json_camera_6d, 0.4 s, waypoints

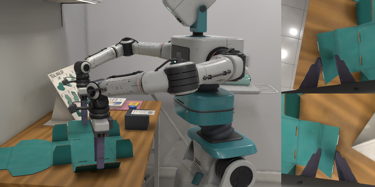R -270 133 1586, 2 99 13, -26 -12 96, 40. L -142 233 1129, -3 96 29, -26 -29 92, 40. Base. Camera 519, 0 -98 -21
{"right": {"position": [-0.270, 0.133, 1.586], "rotation": [-0.966, 0.056, -0.254, -0.259, -0.123, 0.958], "gripper": 0.040}, "left": {"position": [-0.142, 0.233, 1.129], "rotation": [-0.964, 0.051, -0.261, -0.265, -0.290, 0.920], "gripper": 0.040}, "base": [0.000, 0.000, 0.000]}

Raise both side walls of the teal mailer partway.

{"right": {"position": [-0.261, 0.129, 1.551], "rotation": [-0.965, 0.057, -0.254, -0.260, -0.199, 0.945], "gripper": 0.000}, "left": {"position": [-0.151, 0.215, 1.158], "rotation": [-0.964, 0.054, -0.260, -0.265, -0.207, 0.942], "gripper": 0.000}, "base": [0.000, 0.000, 0.000]}
